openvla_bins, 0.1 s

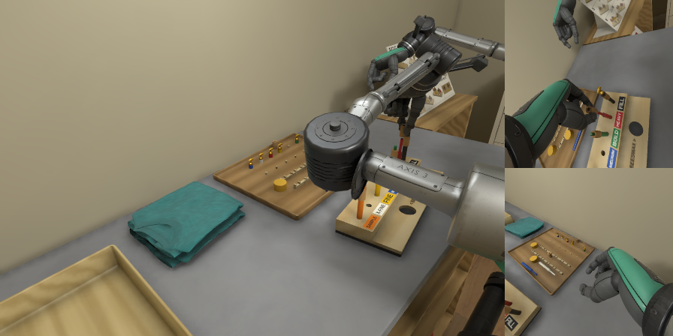R 402 -257 1030, -20 98 -5, -89 -16 43, 13, tips 15 27 124, 16 67 125, 6 43 74, -10 40 66, -21 39 60. L 382 -102 815, 6 87 49, 5 49 -87, 3, tips 15 -35 125, 15 -61 126, 6 -44 65, -10 -42 58, -21 -41 52. Base. Camera 489, -7 -87 -48

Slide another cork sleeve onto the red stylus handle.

128 128 128 128 128 128 34 128 128 128 128 128 128 128 128 128 128 128 128 128 128 128 128 129 129 129 128 128 0 128 128 128 128 128 128 128 128 128 128 128 128 128 128 128 128 128 128
